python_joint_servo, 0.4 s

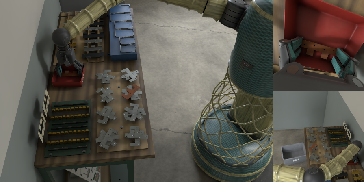R joints 108 56 57 69 107 77 -44, 851 -598 11, 1 1 -100, 79 -61 0, 99. Torso joints 559. Camera 1198 470 1038, -40 -54 -74, -80 60 -1
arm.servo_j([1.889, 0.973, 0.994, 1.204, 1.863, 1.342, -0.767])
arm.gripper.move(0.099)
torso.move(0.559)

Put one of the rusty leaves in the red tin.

arm.servo_j([1.888, 0.974, 0.994, 1.205, 1.863, 1.341, -0.767])
arm.gripper.move(0.112)
